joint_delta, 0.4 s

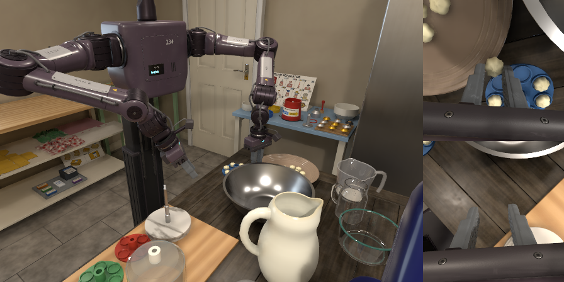R joints 89 64 -112 123 -38 -9 -100, 437 -122 154, 26 46 -85, 87 -50 0, 35. L joints 85 43 -114 98 -64 -8 -45, 452 208 59, 1 0 -100, -15 -99 0, 21. Torso joints 909. Base. Camera 1023 -602 618, -65 63 -43, 70 72 0

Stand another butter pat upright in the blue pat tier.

L531459446552526497249499 B500500500
